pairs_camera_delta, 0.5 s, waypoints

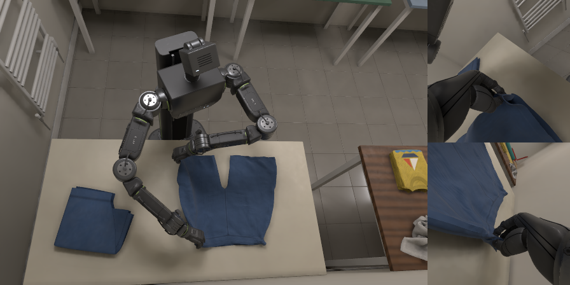R -78 450 1323, -6 69 72, 100 7 1, 0, tips 14 40 102, 22 49 105, 4 48 105, -10 44 103, -23 45 92. L -168 68 1424, -12 41 90, 99 -5 16, 0, tips 11 -43 101, 22 -45 105, 2 -49 106, -11 -43 103, -23 -43 91. Base. Camera 1445, 12 -40 -91

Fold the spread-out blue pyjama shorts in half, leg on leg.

R: position x=+22 y=-13 z=-24 rotation rx=-1.0 ry=-3.0 rz=+0.1 thumb thumb_x=+3 thumb_y=+23 thumb_z=-14 index index_x=-5 index_y=-17 index_z=-8 middle middle_x=+0 middle_y=-8 middle_z=-4 ring ring_x=+0 ring_y=-1 ring_z=+0 little little_x=+0 little_y=+1 little_z=+0 | L: position x=+68 y=-25 z=-57 rotation rx=+0.2 ry=+0.1 rz=+0.0 grip=+1 thumb thumb_x=+5 thumb_y=-22 thumb_z=-13 index index_x=-5 index_y=+16 index_z=-8 middle middle_x=+2 middle_y=+13 middle_z=-6 ring ring_x=+0 ring_y=+3 ring_z=+0 little little_x=+0 little_y=+0 little_z=+0 | base forward=+0 left=+0 turn_left=+0.0
